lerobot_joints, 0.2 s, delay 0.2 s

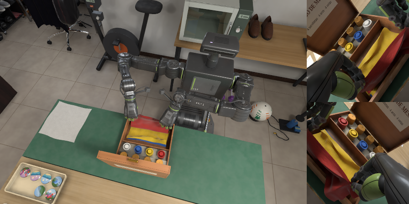R joints 92 91 -72 119 96 -75 11, 381 -372 878, -9 0 -100, 94 33 -8, 0, tips 15 37 123, 21 48 125, 3 44 124, -12 47 122, -27 49 109. L joints 112 -8 -92 91 80 -77 83, 379 -194 880, -9 -1 -100, -93 36 8, 0, tips 18 -38 122, 22 -50 125, 7 -46 125, -13 -47 121, -28 -49 109. Torso joints 229. Base. Camera 862 -153 1864, -53 -12 -84, -24 97 1
{"right_j1.pos": 91.7, "right_j2.pos": 91.4, "right_j3.pos": -72.2, "right_j4.pos": 119.1, "right_j5.pos": 95.6, "right_j6.pos": -75.0, "right_j7.pos": 10.5, "right_grip.pos": 0, "right_thumb_x.pos": 15.4, "right_thumb_y.pos": 37.2, "right_thumb_z.pos": 122.7, "right_index_x.pos": 21.0, "right_index_y.pos": 48.2, "right_index_z.pos": 124.9, "right_middle_x.pos": 3.0, "right_middle_y.pos": 44.4, "right_middle_z.pos": 123.9, "right_ring_x.pos": -12.1, "right_ring_y.pos": 47.1, "right_ring_z.pos": 121.5, "right_little_x.pos": -27.1, "right_little_y.pos": 48.7, "right_little_z.pos": 109.3, "left_j1.pos": 112.1, "left_j2.pos": -8.3, "left_j3.pos": -92.0, "left_j4.pos": 91.4, "left_j5.pos": 80.1, "left_j6.pos": -76.5, "left_j7.pos": 83.2, "left_grip.pos": 0, "left_thumb_x.pos": 17.9, "left_thumb_y.pos": -38.0, "left_thumb_z.pos": 121.8, "left_index_x.pos": 21.6, "left_index_y.pos": -50.2, "left_index_z.pos": 124.5, "left_middle_x.pos": 7.3, "left_middle_y.pos": -45.9, "left_middle_z.pos": 124.8, "left_ring_x.pos": -12.6, "left_ring_y.pos": -46.8, "left_ring_z.pos": 121.3, "left_little_x.pos": -28.0, "left_little_y.pos": -49.2, "left_little_z.pos": 109.1, "t1.pos": 228.6, "forward.pos": 0.0, "left.pos": 0.0, "turn_left.pos": 0.0}

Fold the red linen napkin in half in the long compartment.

{"right_j1.pos": 89.8, "right_j2.pos": 84.3, "right_j3.pos": -73.4, "right_j4.pos": 111.5, "right_j5.pos": 96.2, "right_j6.pos": -80.4, "right_j7.pos": 10.3, "right_grip.pos": 0, "right_thumb_x.pos": 18.5, "right_thumb_y.pos": 64.5, "right_thumb_z.pos": 109.6, "right_index_x.pos": 18.1, "right_index_y.pos": 28.8, "right_index_z.pos": 115.1, "right_middle_x.pos": 5.4, "right_middle_y.pos": 37.8, "right_middle_z.pos": 120.1, "right_ring_x.pos": -12.1, "right_ring_y.pos": 47.2, "right_ring_z.pos": 121.6, "right_little_x.pos": -27.0, "right_little_y.pos": 48.7, "right_little_z.pos": 109.3, "left_j1.pos": 107.3, "left_j2.pos": -8.2, "left_j3.pos": -91.7, "left_j4.pos": 84.0, "left_j5.pos": 84.8, "left_j6.pos": -75.9, "left_j7.pos": 75.4, "left_grip.pos": 0, "left_thumb_x.pos": 18.9, "left_thumb_y.pos": -62.0, "left_thumb_z.pos": 110.8, "left_index_x.pos": 19.4, "left_index_y.pos": -35.5, "left_index_z.pos": 116.9, "left_middle_x.pos": 4.7, "left_middle_y.pos": -38.0, "left_middle_z.pos": 119.8, "left_ring_x.pos": -12.5, "left_ring_y.pos": -46.4, "left_ring_z.pos": 121.2, "left_little_x.pos": -27.9, "left_little_y.pos": -49.2, "left_little_z.pos": 109.1, "t1.pos": 228.6, "forward.pos": 0.0, "left.pos": 0.1, "turn_left.pos": 0.0}
